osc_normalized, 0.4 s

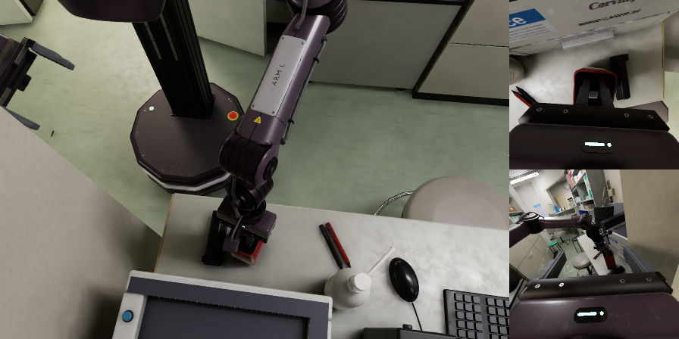R 431 27 407, 32 94 -12, 91 -34 -23, 110. L 581 372 116, 25 -8 -97, -29 -96 0, 16. Camera 748 452 902, -39 -9 -91, -13 99 -4

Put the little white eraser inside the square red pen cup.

[0.000, 0.000, 0.000, 0.000, 0.000, 0.000, -1.00, 0.002, -0.004, -0.255, 0.016, 0.050, -0.001, 0.53]
